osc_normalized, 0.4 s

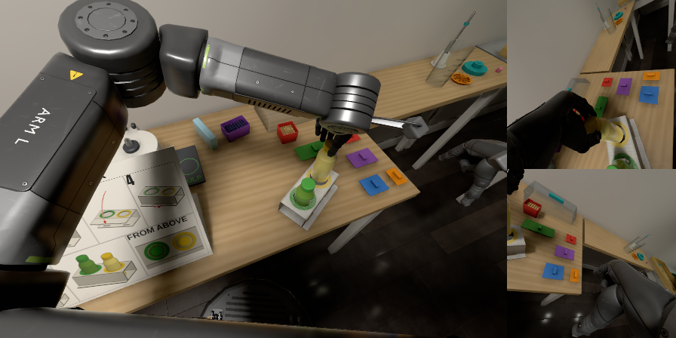R 383 -432 176, 0 0 -100, 100 0 0, 71, tips 16 -12 123, 15 104 124, 6 43 74, -9 41 66, -21 39 59. L 439 -163 200, 0 0 -100, -95 31 0, 26, tips 15 -26 124, 21 -67 126, 4 -68 125, -12 -60 122, -27 -63 109. Base. Camera 80 1 605, 57 4 -82, 6 -100 0

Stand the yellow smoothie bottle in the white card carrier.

[0.000, 0.000, 0.000, 0.000, 0.000, 0.000, -0.49, 0.000, 0.000, 0.000, 0.000, 0.000, 0.000, 0.000, 0.000, 0.000, 0.000, 0.000, 0.000, 0.000, 0.000, 0.000, -0.001, -0.010, -0.193, 0.000, 0.000, 0.000, 0.75, 0.000, 0.000, 0.000, 0.000, 0.000, 0.000, 0.000, 0.000, 0.000, 0.000, 0.000, 0.000, 0.000, 0.000, 0.000, 0.000, 0.000, 0.000]
